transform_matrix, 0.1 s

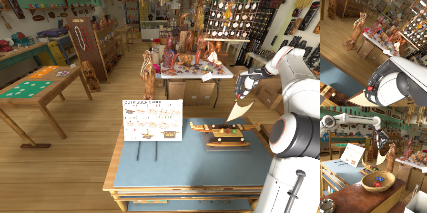R 814 -6 374, 0 0 -100, 92 39 0, 5, tips 21 50 177, 34 79 179, 9 75 178, -15 60 80, -31 59 73. Base. Camera 22 189 804, 72 30 -62, 38 -92 0
matrix: -0.395 0.919 0.000 0.814 0.919 0.395 -0.001 -0.006 -0.001 -0.001 -1.000 0.374; gripper: 0.005; thumb: 0.021 0.050 0.177; index: 0.034 0.079 0.179; middle: 0.009 0.075 0.178; ring: -0.015 0.060 0.080; little: -0.031 0.059 0.073
base: 0.000 0.000 0.000

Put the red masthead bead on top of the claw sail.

matrix: -0.395 0.919 0.000 0.811 0.919 0.395 -0.002 0.001 -0.001 -0.001 -1.000 0.365; gripper: 0.000; thumb: 0.022 0.060 0.175; index: 0.033 0.073 0.176; middle: 0.009 0.072 0.177; ring: -0.014 0.060 0.080
